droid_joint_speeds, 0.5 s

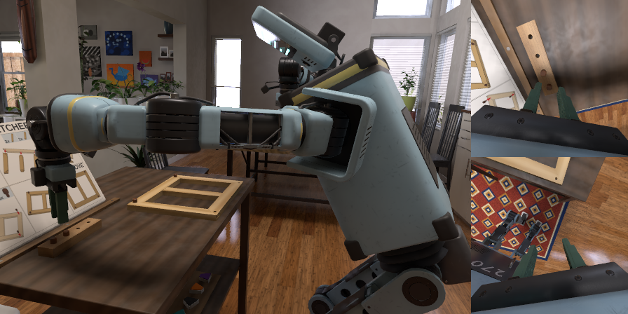R joints 139 42 -75 136 -59 98 -127, 298 -151 1052, 0 0 -100, 71 -70 0, 50. L joints 128 61 -104 62 97 -87 -106, 565 553 903, 0 -1 -100, -96 29 0, 32. Torso joints 373. Base. Camera -117 993 1201, 46 -86 -21, -88 -48 3

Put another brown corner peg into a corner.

[0.00, 0.00, 0.00, 0.00, 0.00, 0.00, 0.00, 0.54, -0.09, -0.01, 0.02, -0.14, 0.00, 0.07, -0.08, 0.71, 0.000, 0.000, 0.000, 0.000]
